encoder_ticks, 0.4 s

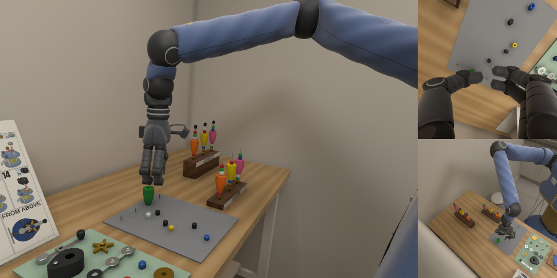R joints 115 3 -111 95 -68 23 39, 706 171 101, -1 -1 -100, -81 59 0, 15, tips 0 -19 158, 15 18 160, -15 18 160. Torso joints 627. Base. Camera 43 453 393, 81 -55 -22, -54 -84 7
3352,2077,783,3132,1270,2309,2488,15,0,-19,158,15,18,160,-15,18,160,627,0,0,2048

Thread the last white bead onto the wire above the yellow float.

3288,2048,787,3105,1269,2252,2675,14,0,-20,158,15,18,160,-15,18,160,626,0,0,2048
